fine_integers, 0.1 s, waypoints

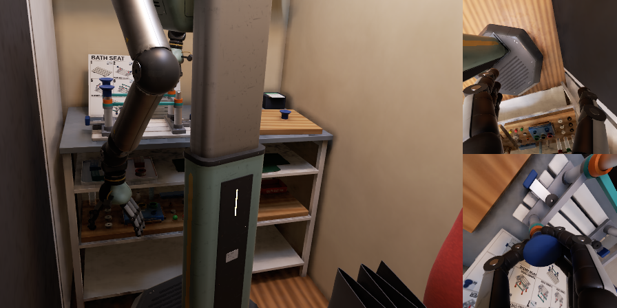R 546 -220 988, -5 14 -99, -40 90 15, 27, tips 0 -21 144, 23 11 144, 0 23 147, -23 12 145. L 75 251 670, 0 2 -100, 66 75 2, 126, tips 0 76 145, 23 -74 147, 0 -74 147, -23 -74 147. Base. Camera -900 644 1301, 71 -61 -35, -63 -78 6
54641,-22018,98760,6427,-30422,-2281,2675,0,-2142,14446,2303,1111,14433,0,2303,14704,-2303,1239,14477,7499,25088,66985,-11115,-29270,-320,12610,0,7572,14487,2303,-7405,14655,0,-7405,14655,-2303,-7405,14655,0,0,0

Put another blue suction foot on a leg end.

54965,-22133,98677,6415,-30406,-2311,1113,0,-1014,14138,2303,985,14377,0,932,14303,-2303,912,14396,7476,25062,67003,-11217,-29254,-293,12610,0,7576,14485,2303,-7410,14652,0,-7410,14652,-2303,-7410,14652,-10,-24,-5
